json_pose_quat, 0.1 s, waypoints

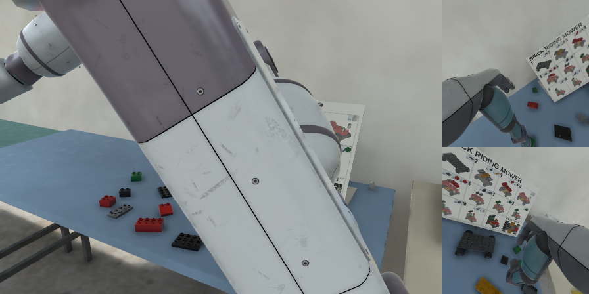R 515 -194 165, 0 0 -100, 95 -32 0, 24, tips 24 26 134, 25 87 135, 9 55 93. L 599 245 305, 0 0 -100, -100 0 0, 119, tips 21 14 152, 30 -130 154, 6 -130 154. Base. Camera -119 -468 447, 79 53 -31, 56 -83 -1
{"right": {"position": [0.515, -0.194, 0.165], "rotation": [0.000, -0.811, -0.585, -0.001], "gripper": 0.024, "thumb": [0.024, 0.026, 0.134], "index": [0.025, 0.087, 0.135], "middle": [0.009, 0.055, 0.093]}, "left": {"position": [0.599, 0.245, 0.305], "rotation": [0.000, 0.707, -0.707, 0.000], "gripper": 0.119, "thumb": [0.021, 0.014, 0.152], "index": [0.030, -0.130, 0.154], "middle": [0.006, -0.130, 0.154]}, "base": [0.000, 0.000, 0.000]}

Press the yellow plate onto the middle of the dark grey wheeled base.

{"right": {"position": [0.489, -0.187, 0.131], "rotation": [0.000, -0.814, -0.581, 0.001], "thumb": [0.024, 0.028, 0.134], "index": [0.025, 0.088, 0.135], "middle": [0.009, 0.054, 0.094]}, "left": {"thumb": [0.021, 0.013, 0.152]}, "base": [0.001, 0.000, 0.001]}
